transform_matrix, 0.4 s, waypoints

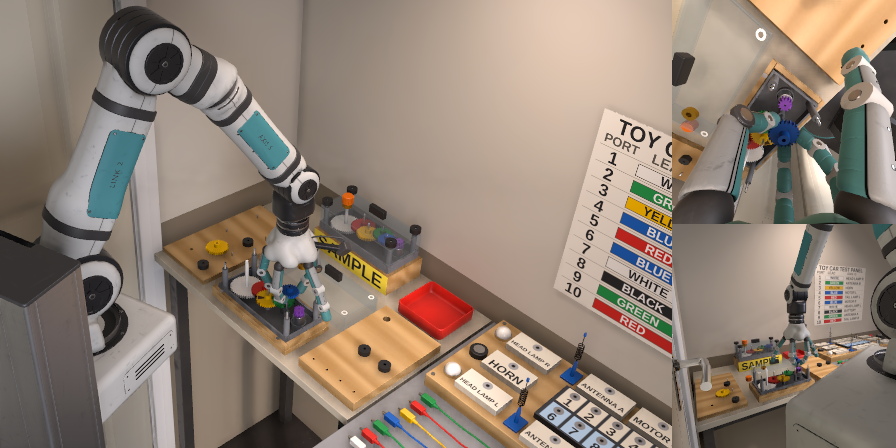R 443 -164 903, 0 0 -100, -81 58 0, 29, tips 0 -22 146, 95 -31 142, 13 18 146, -13 19 145, -90 -29 145. Base. Camera -640 -737 1928, 75 34 -58, 45 -89 7
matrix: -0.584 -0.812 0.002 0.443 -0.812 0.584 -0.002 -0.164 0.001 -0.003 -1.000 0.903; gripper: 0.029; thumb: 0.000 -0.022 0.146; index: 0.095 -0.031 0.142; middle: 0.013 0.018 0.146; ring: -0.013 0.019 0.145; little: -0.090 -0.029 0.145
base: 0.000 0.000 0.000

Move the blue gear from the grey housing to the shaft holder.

matrix: -0.891 -0.454 0.002 0.404 -0.454 0.891 0.005 -0.238 -0.004 0.004 -1.000 0.928; gripper: 0.014; thumb: 0.000 -0.011 0.140; index: 0.092 -0.030 0.143; middle: 0.008 0.010 0.141; ring: -0.008 0.011 0.142; little: -0.089 -0.029 0.145
